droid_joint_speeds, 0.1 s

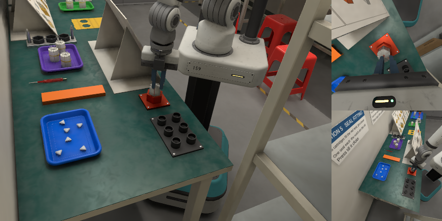R joints 26 18 139 0 22 -33, 366 -153 76, 1 0 -100, -12 99 -1, 14. Torso joints 488. Camera 1114 -19 579, -77 -10 -62, -20 97 10

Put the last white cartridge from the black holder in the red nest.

[0.00, 0.00, 0.00, 0.00, 0.00, 0.00, 0.73, 0.000]
